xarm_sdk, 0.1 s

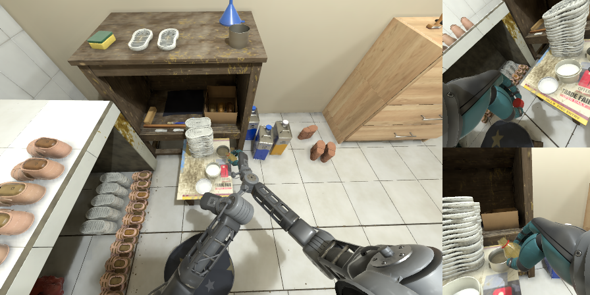R 580 -289 378, 69 24 -68, 58 -75 32, 32, tips 17 23 125, 20 71 126, 4 70 125, -12 67 121. L 369 -67 480, -1 0 -100, -78 -63 1, 15, tips 15 -32 123, 24 -63 125, 6 -61 125, -10 -43 56. Base. Camera 221 -32 1176, 47 -25 -85, -46 -89 0
right.set_servo_cartesian([580.3, -288.6, 378.1, 154.6, -40.7, 55.1])
right.set_gripper_position(282)
right.move_thumb(17.2, 23.3, 124.6)
right.move_index(19.9, 70.7, 125.7)
right.move_middle(3.9, 69.6, 125.3)
right.move_ring(-12.3, 67.0, 120.9)
left.set_servo_cartesian([369.4, -67.3, 480.2, 179.6, 0.2, -50.9])
left.set_gripper_position(134)
left.move_thumb(14.8, -32.3, 123.5)
left.move_index(24.1, -63.5, 124.8)
left.move_middle(5.7, -61.2, 124.9)
left.move_ring(-10.0, -42.9, 55.8)
base.move(0.0, 0.0, 0.0)

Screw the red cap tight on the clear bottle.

right.set_servo_cartesian([533.6, -262.1, 384.0, 152.2, -47.0, 54.2])
right.set_gripper_position(153)
right.move_thumb(18.7, 57.3, 112.5)
right.move_index(20.2, 50.2, 119.6)
right.move_middle(4.3, 58.7, 121.3)
right.move_ring(-12.0, 64.1, 120.3)
left.set_servo_cartesian([369.8, -68.0, 480.3, 179.6, 0.2, -50.9])
left.set_gripper_position(1)
left.move_thumb(17.8, -50.2, 117.5)
left.move_index(21.5, -51.0, 120.8)
left.move_middle(5.7, -55.2, 121.9)
left.move_ring(-10.0, -42.5, 56.0)
base.move(0.0, 0.1, 0.0)
